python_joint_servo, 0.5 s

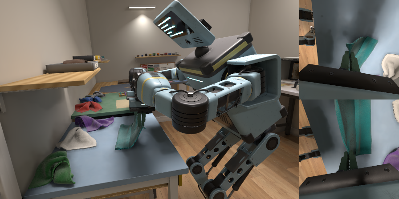R joints 110 35 -72 115 -98 90 -14, 477 -91 852, 9 21 -97, 100 0 9, 4. L joints 115 30 -77 111 82 -94 -10, 478 75 853, 9 -11 -99, 100 0 9, 5. Torso joints 309. Base. Camera 570 818 1162, -18 -95 -25, -98 19 -5
right.servo_j([1.924, 0.615, -1.265, 2.000, -1.709, 1.574, -0.238])
right.gripper.move(0.004)
left.servo_j([2.001, 0.516, -1.343, 1.944, 1.432, -1.639, -0.180])
left.gripper.move(0.005)
torso.move(0.309)
base.move(0.000, 0.000, 0.000)

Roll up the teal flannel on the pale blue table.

right.servo_j([2.013, 0.606, -1.197, 2.015, -1.613, 1.652, -0.203])
right.gripper.move(0.000)
left.servo_j([2.098, 0.508, -1.287, 1.951, 1.539, -1.707, -0.152])
left.gripper.move(0.006)
